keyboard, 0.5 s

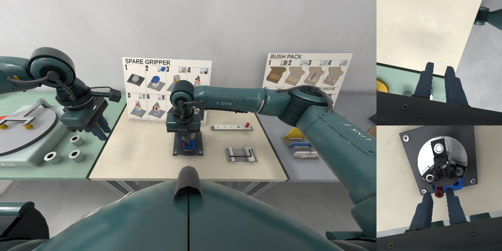R -16 406 289, -1 100 0, 100 1 -1, 22. L -269 317 251, -1 100 0, 0 0 -100, 20. Base. Head 0 48. Camera 1340, 0 74 67, 100 0 0

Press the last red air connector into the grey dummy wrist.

R> d59 r58 w24 z6
